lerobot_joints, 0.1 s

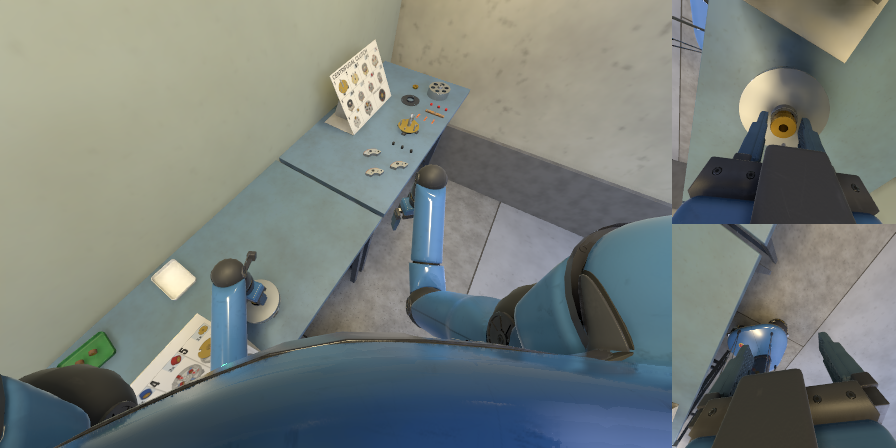R joints 15 11 104 0 -115 -15, 475 -324 179, 0 0 -100, 0 -100 0, 94. L joints -2 -16 119 0 -103 153, 333 208 101, 0 0 -100, 47 88 0, 44. Torso joints 845. Base. Camera 97 -11 895, 50 -8 -86, -17 -99 0
{"right_j1.pos": 15.3, "right_j2.pos": 11.0, "right_j3.pos": 104.3, "right_j4.pos": 0.0, "right_j5.pos": -115.2, "right_j6.pos": -15.3, "right_grip.pos": 100, "left_j1.pos": -1.5, "left_j2.pos": -16.2, "left_j3.pos": 118.9, "left_j4.pos": 0.1, "left_j5.pos": -102.8, "left_j6.pos": 153.5, "left_grip.pos": 47, "t1.pos": 845.0, "forward.pos": 0.0, "left.pos": 0.0, "turn_left.pos": 0.0}

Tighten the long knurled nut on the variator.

{"right_j1.pos": 15.3, "right_j2.pos": 11.0, "right_j3.pos": 104.3, "right_j4.pos": 0.0, "right_j5.pos": -115.2, "right_j6.pos": -15.3, "right_grip.pos": 100, "left_j1.pos": -1.6, "left_j2.pos": -16.2, "left_j3.pos": 118.8, "left_j4.pos": 0.1, "left_j5.pos": -102.7, "left_j6.pos": 153.5, "left_grip.pos": 22, "t1.pos": 845.0, "forward.pos": -0.1, "left.pos": 0.1, "turn_left.pos": 0.0}
